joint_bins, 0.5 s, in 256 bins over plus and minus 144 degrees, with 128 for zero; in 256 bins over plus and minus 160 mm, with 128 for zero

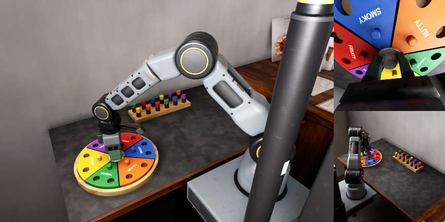R joints -45 36 94 0 50 154, 410 349 52, 0 0 -100, -94 33 0, 42. Torso joints 480. Base. Camera -251 493 621, 75 -41 -53, -50 -87 -3

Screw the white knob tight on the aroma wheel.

128 128 128 128 128 72 115 128 128 128 128
